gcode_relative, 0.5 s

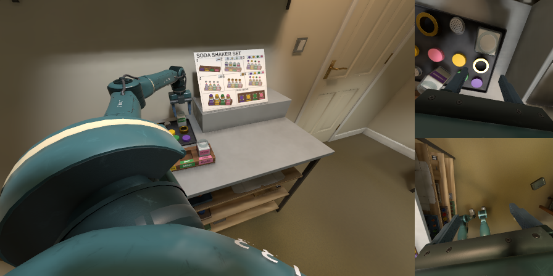R 516 -222 280, 0 0 -100, 0 -100 0, 110. L 373 701 123, 1 0 -100, 94 -33 1, 70. Base. Head 54 40. Camera 79 66 511, 45 62 -64, 81 -59 0

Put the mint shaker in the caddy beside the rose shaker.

M100 (base) 18.3 56.0 0.0
